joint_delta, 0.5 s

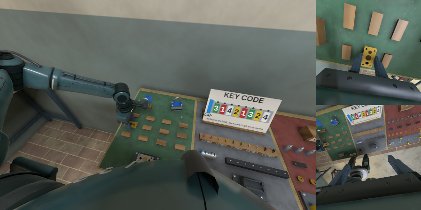R joints 161 46 -121 98 -42 109 -133, 337 -245 1371, 0 0 -100, 0 -100 0, 110. L joints 88 49 -120 105 79 -59 -31, 418 241 875, 1 0 -100, -100 0 -1, 33. Torso joints 481. Base. Head 14 48. Camera 106 19 1407, 65 16 -74, 24 -97 0

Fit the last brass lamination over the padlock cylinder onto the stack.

L527492518678447432685467 B500500500 E500500
